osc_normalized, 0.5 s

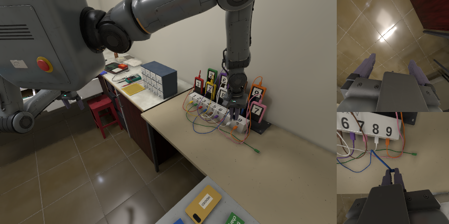R 167 -686 170, 0 -16 -99, -37 -92 15, 11. L 247 304 85, 0 0 -100, 0 -100 0, 94. Base. Camera -455 -503 672, 76 18 -62, 19 -98 -5

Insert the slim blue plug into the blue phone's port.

[0.653, -0.068, 0.283, -0.137, -0.497, -0.251, 0.99, 0.000, 0.000, 0.000, 0.000, 0.000, 0.000, -1.00, 0.000, 0.000, 0.000]
